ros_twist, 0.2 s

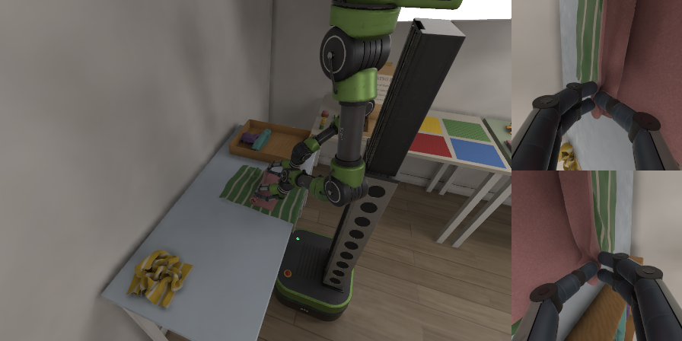R 365 -102 856, 86 0 -50, 50 0 86, 0, tips 0 -8 145, 12 10 148, -12 7 148. L 368 92 855, 86 0 -51, -51 0 -86, 0, tips 0 6 146, 12 -8 148, -12 -8 148. Base. Camera 74 888 1760, 27 -70 -66, -93 -36 0

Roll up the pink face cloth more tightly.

right_twist: {linear: {x: 0.073, y: 0.000, z: -0.003}, angular: {x: 0.00, y: 0.00, z: 0.00}}
right_gripper: {position: 0.000}
right_thumb: {thumb_x: 0.000, thumb_y: 0.000, thumb_z: 0.000}
right_index: {index_x: 0.000, index_y: 0.000, index_z: 0.000}
right_middle: {middle_x: 0.000, middle_y: 0.000, middle_z: 0.000}
left_twist: {linear: {x: 0.071, y: 0.001, z: 0.003}, angular: {x: 0.00, y: 0.00, z: 0.00}}
left_gripper: {position: 0.000}
left_thumb: {thumb_x: 0.000, thumb_y: 0.000, thumb_z: 0.000}
left_index: {index_x: 0.000, index_y: 0.000, index_z: 0.000}
left_middle: {middle_x: 0.000, middle_y: 0.000, middle_z: 0.000}
cmd_vel: {linear: {x: 0.000, y: 0.000}, angular: {z: 0.00}}
